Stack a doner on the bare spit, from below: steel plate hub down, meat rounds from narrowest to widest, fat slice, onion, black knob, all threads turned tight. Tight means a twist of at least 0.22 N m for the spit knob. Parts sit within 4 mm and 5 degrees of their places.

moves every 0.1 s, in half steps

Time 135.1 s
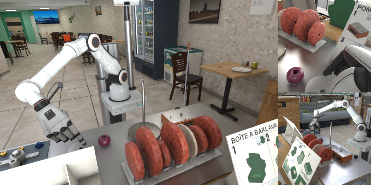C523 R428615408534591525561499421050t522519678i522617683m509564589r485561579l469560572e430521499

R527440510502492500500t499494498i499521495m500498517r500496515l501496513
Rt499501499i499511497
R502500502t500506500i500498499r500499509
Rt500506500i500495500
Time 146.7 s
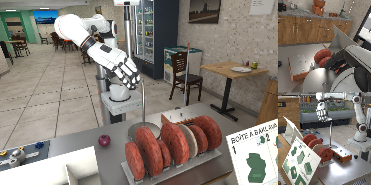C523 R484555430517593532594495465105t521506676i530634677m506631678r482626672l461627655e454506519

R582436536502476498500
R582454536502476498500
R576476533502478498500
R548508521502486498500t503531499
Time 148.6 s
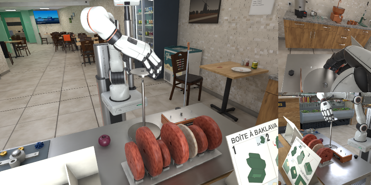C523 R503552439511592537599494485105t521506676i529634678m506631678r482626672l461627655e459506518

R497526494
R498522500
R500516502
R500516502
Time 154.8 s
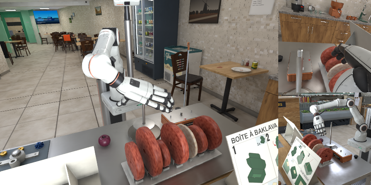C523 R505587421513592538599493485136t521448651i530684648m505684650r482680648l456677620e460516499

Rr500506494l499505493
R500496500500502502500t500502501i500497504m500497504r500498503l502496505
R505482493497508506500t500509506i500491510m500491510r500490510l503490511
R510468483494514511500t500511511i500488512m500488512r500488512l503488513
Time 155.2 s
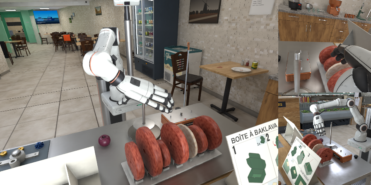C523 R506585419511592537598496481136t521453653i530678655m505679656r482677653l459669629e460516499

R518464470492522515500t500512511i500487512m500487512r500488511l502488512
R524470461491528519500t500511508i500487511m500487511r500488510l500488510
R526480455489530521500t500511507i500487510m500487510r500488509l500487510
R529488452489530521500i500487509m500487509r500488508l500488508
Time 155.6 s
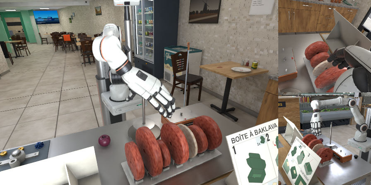C523 R511580410504595530592509461136t521468666i530661669m505662671r482661666l460652642e463515501

R529498448489530519500t500504503i500487508m500487508r500488508l500490506
R532508442487530518500t500502501i500487507m500487506r500489506l500495503
R533518440487530520500t500503502i500488505m500488503r500489503l500499501
R533524438487530520500t500507504i500495502m500495501r500495501
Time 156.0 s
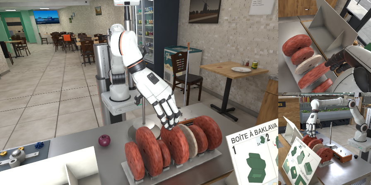C523 R517582398496597525581518444136t521472668i530647677m505647678r483648673l460646647e468517498

R535528436487528520500t500511506i500497501m500497500r500496500l500499501
R535528436487528520500t500512506i500498500l500497501
R535534438487530520500t500512505l500498501
R530540444487528518500t500506501i500496500m500497500
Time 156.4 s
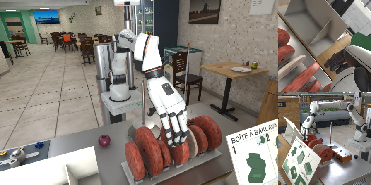C523 R525590383485597520560525424134t521487676i530643678m505644678r483644673l460644648e476525491

R519550466492518513500t501500500i500501500m500499500l500505498
R505550491495508507500t500502500i500501500l500501500
R500532502t500502501m500501500l501498501
hold
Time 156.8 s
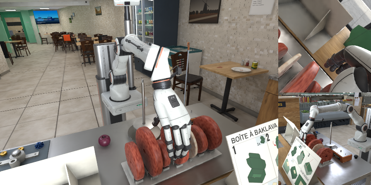C523 R526598380481596519554526420132t521489677i530643678m505643678r483644673l460644648e480528488

R498500502
R498500502498500500500
hold
hold
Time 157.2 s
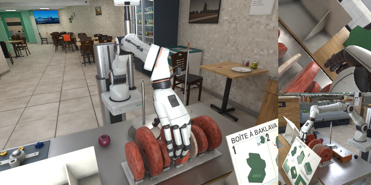C523 R526598380481597518554525420132t521490677i530643678m505643678r483644673l461643648e480527489

R495516509
R492536515
R491552519
R492556517
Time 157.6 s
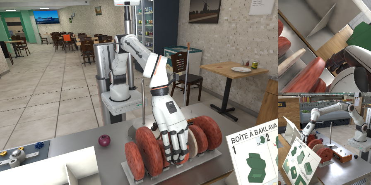C523 R525607383481597518554526420132t521490677i530643678m505643678r483644673l461643648e479525491

R492560517
R492556515
R494546513
R494532511l500499501
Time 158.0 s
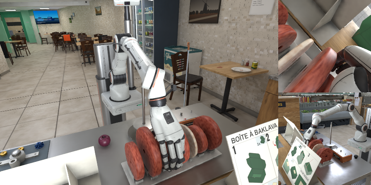C523 R523618385481597518554526420132t521490677i529643678m505643678r483644673l461644648e478524492

R497518508l499499501
hold
Ri501500500
Rt500501500i501498500m500497500r500497500l500499501
Rt500507500i500492500m500492500r500492500l500495503
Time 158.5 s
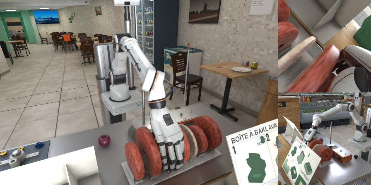C523 R523620386481597518554525420131t521491677i530642678m505642678r483643673l460642648e478524492

Rt500510500i500489500m500488500r500488500l500491504
Rt500510499i500489500m500488500r500488500l500491504
Rt500509499i500489500m500488500r500488500
Rt500510500i500489500m500489500r500489500l500492503
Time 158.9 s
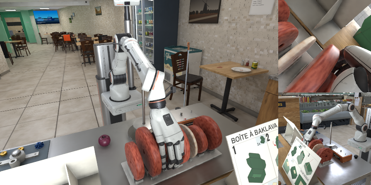C523 R523620386481597518554525420106t521502677i530629678m505629678r483630673l461633653e478524492

Rt500505501i500501500m500499500r500496500l500495502
Rt500517501i500499500m500496500
Rt501530499i500493500m501492499
Rt501533498i500487500m501489499l500501500
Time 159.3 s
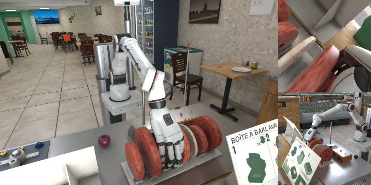C523 R523620386481596518554526420097t522508677i530621678m505630678r483624673l461628655e478524492

Rt500532498i500489500m501483499r500494500l500499500
Rt500532497m501478498l500494500
Ri500498500m501477498
R500500502500500498500t499532497i500501500r501493500l499499499
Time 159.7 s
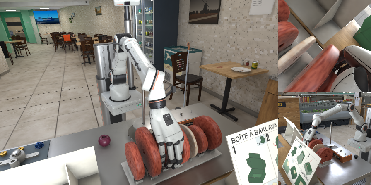C523 R523620386481596518554526420090t523510677i530611678m505632678r482624673l462621655e478524492

Rt499531497
hold
R500498500t498529497i500501500m501478498
R503480496l499500500
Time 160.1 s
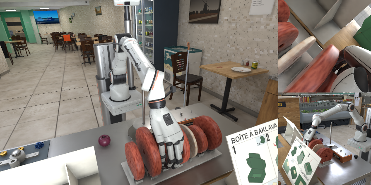C523 R523620386481596518554526420090t523510677i530612678m505632678r482624673l461622655e478524492

R503460492
R506434487t498528498i500501500
R506420485t497527498
R506416483
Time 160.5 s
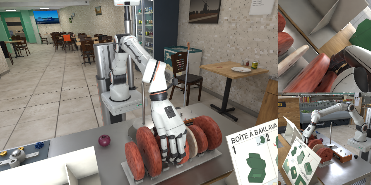C523 R525608383482597518554526420091t523510677i530613678m505632678r482624673l461622655e478525491

R506420485t497526498i500502500m501479498r501494500l500498500
R506420485
R506420485500500498500
R501418490501502490500t496526497i500494499r501495500
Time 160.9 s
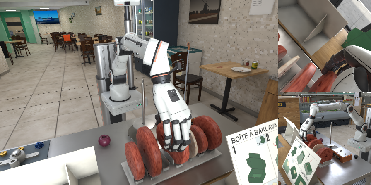C523 R526591379482597518554525420091t523510677i530614678m505632678r482624673l461620655e480528488

R496426499504502482500t496528497i500493499
R489440509508504475500
R483456518510504469500t497527498i500501500m501481499
R479464521511506465500t497524498i500503500m501483499
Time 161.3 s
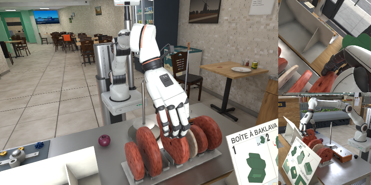C523 R526579380496597522556521420089t521510677i530608678m505632678r482625673l461620655e475527487

R481464524509506463500t498522498i500504500m501484499
R483466522509506463500t498521499m501480499r502495500
R483466522511506465500t498520499i499500501r502496500
R481466524511506465500t498522498i499498500m501480498
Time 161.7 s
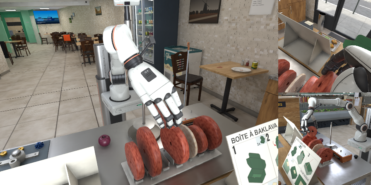C523 R523571385526592530557510418091t521510677i530612678m506632678r482625673l461620655e467522492

R483468524511506463500t499526498i500496500m501480498r501495500
R480468526511506463500i500497500
R480470529511506465500i500499500m500480498
R479468533511504465500t500525499i500501500
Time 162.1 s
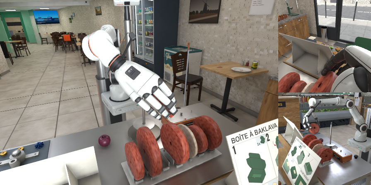C523 R521564390551579535555501416090t520510677i530610678m506632678r482625673l461620655e461517497

R479470537511504465500t500523499m500481498
R476470543511506465500
R474470553511506465500
R471470561511504465500
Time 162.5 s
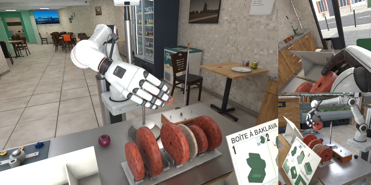C523 R517557399571560537550493414090t520509677i530611678m505632678r482625673l461620655e456512506

R469472566511502465500
R465472578511502465500
R464472588513502465500
R461472593513502465500
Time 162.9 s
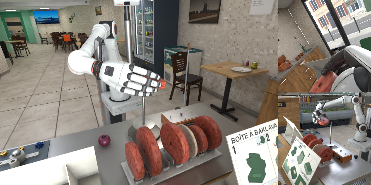C523 R510549415586536537544487411090t520509677i530611678m505631678r482625673l461620655e453506518

R461476593511502465500
R464486588510500469500
R469498576510498473500
R481518548506496483500
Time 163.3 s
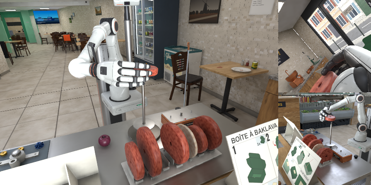C523 R502545433593513535536483408090t520509677i530611678m505631678r482625673l461620655e453503531

R493532523503496492500
R499526506t501523499r501496500
hold
hold
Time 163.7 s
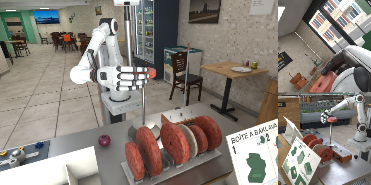C523 R501550436593509536537483408090t521509677i530611678m505631678r482625673l461620655e453503529

hold
hold
R492512503503498496500
R486524502505498495500
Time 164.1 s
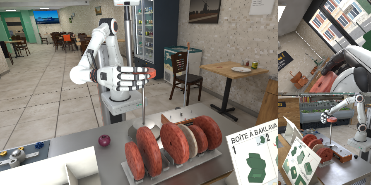C523 R501551436593509537538484409090t521509677i530611678m505631678r482625673l461620655e452504528

R488526500
R496520501
R499520504
R500520502
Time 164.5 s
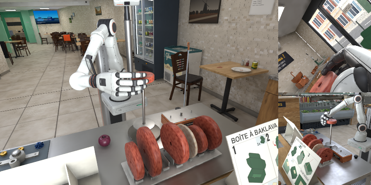C523 R499556436593507537538485409090t521509677i530611678m505631678r482625673l461620655e451505525

R500520502
R500524502
R500536502
R500552502
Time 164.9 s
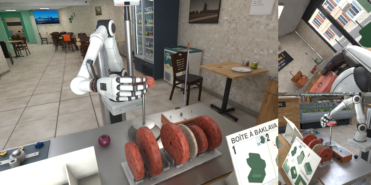C523 R499562436593507537538485409090t521509677i530611678m505631678r482625673l461620655e450506521

R500572502
R500586502
R500594500
R500592500
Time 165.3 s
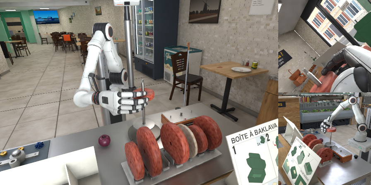C523 R499580436593507537538485409090t521509677i530611678m505631678r482625673l461620655e447511510

R502592502
R502590502
R500590502
R500586502
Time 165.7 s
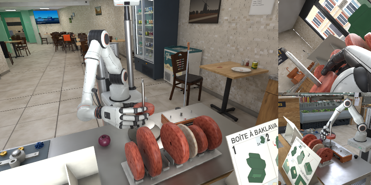C523 R499601437593507537538485409090t521509677i530611678m505631678r482624673l461620655e443520496

R501570504
R501552504
R500536502
R500524502
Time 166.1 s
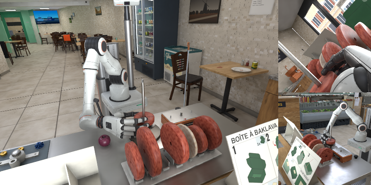C523 R499614437593507537538485409090t521509677i530611678m505631678r482624673l461620655e440527487

R502510502
R501504504
hold
hold
Rt501517500m500486499r500497500
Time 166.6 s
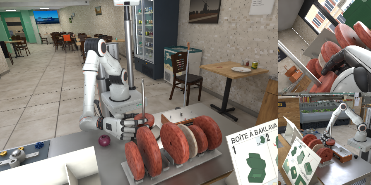C523 R500615437593507537538484409090t521509677i530611678m505631678r483625673l461620655e440528486

Rt500506500m500495500r500499500
Rt500499500m500501500r500501500
Rt500499500i500502500r500501500l500502500
Rt500499500i500503500m500502500r500502500l500503500
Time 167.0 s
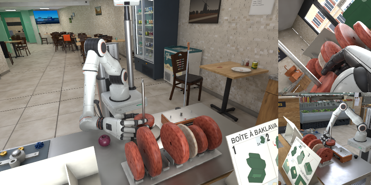C523 R499615437593507537538484409095t520507677i530612678m505633678r484627672l461622655e440528486

Rt500499500i500503500m500502500r499502500l500503500
Rt501495500i500507500m500505500r499505500l501502501
R500500502502500500500t501489500i500518500m500511500r498511500l501509498
Rt501486500i500525500m500514499r498515500l500513496
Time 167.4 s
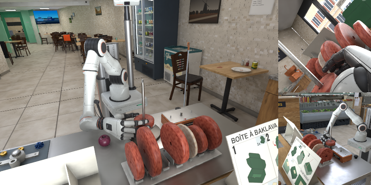C523 R500615437593507537538485409116t521498677i530627678m505643678r483637673l462630654e440528486

Rt500491500m500509500r499510500l499513494
Rt500497500m500502500r500502500
Rt500501500m501497500r500497500
Rm501496500l499505498
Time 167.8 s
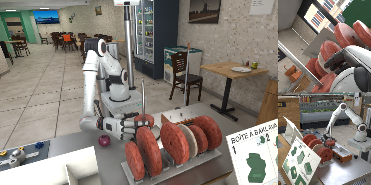C523 R500615437593507537538485409129t521493677i530640678m506646678r482642673l462636651e440528487

Rm500496500
Rm500496500
Rm500496500
hold
hold
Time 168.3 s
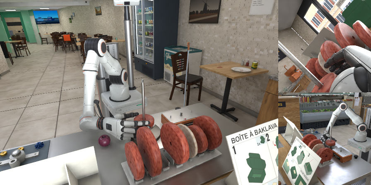C523 R500615437593507537538485409126t521493677i530640678m506641678r482641673l460641649e440528487

R481482493
R460464484
R442446478498500502500
R439434473497500506500t500497500i500503500m500503500r500503500l500502499
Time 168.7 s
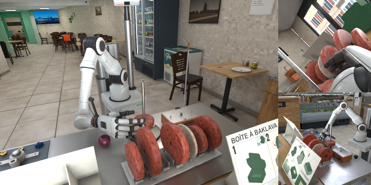C523 R492609433593507537538485409126t521493677i530640678m506641678r482641673l460641649e438526490

R459414474496498516500t500492499i500508499m500508500r500508500l500506497
R491402481494496525500
R518400486492494531500
R532402488489494533500
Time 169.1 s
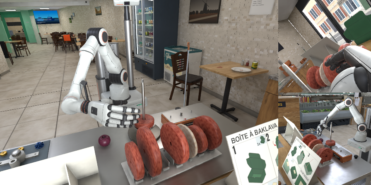C523 R488590429589524539542488410136t521485676i530648677m506648678r482649673l461645647e442514504

R536400489489496535500
R536402491489496535500
R536402491489496535500
R536402489489496535500
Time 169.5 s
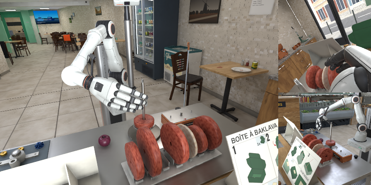C523 R495571426578549540548494413136t521485675i530648677m506648678r482649673l461645647e451506520

R536406489491496533500
R540412489489496533500
R544422488489496533500
R548432487489496533500
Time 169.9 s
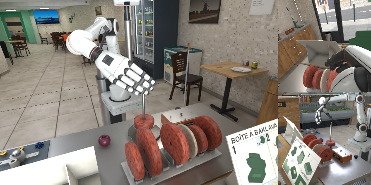C523 R502555423563567539552500415136t521485675i530648677m506648678r482649673l461645647e455504527

R557448482489496533500
R564466479489496533500
R576490476489496533500
R582514473490496531500
